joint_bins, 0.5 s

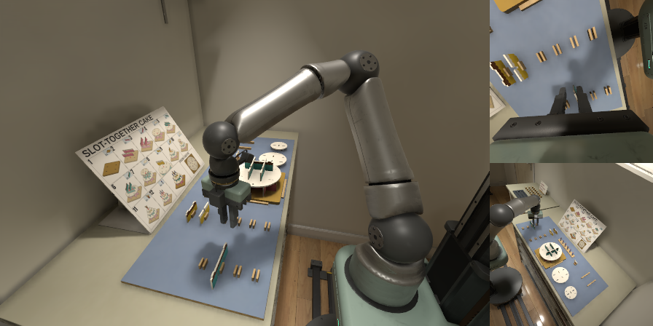R joints 70 38 95 119 -40 70 -29, 427 17 103, 0 0 -100, -95 32 0, 20. Torso joints 420. Base. Camera 275 419 518, 22 -84 -50, -97 -23 -3

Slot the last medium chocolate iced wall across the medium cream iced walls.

75 138 110 127 114 122 115 46 128 128 128 128
